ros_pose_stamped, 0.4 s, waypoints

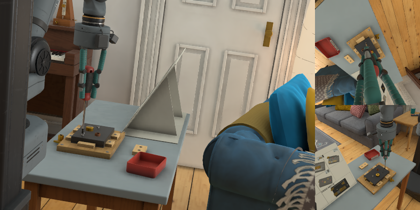R 565 -64 173, -1 0 -100, -19 98 0, 28. Camera -883 -416 529, 97 9 -24, 13 -98 12
pose: {position: {x: 0.5645, y: -0.0643, z: 0.1729}, orientation: {x: 0.095, y: -0.995, z: -0.002, w: 0.003}}
gripper: {position: 0.0282}

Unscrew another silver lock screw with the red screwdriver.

pose: {position: {x: 0.5645, y: -0.0644, z: 0.1689}, orientation: {x: 0.096, y: -0.995, z: -0.002, w: 0.003}}
gripper: {position: 0.0001}
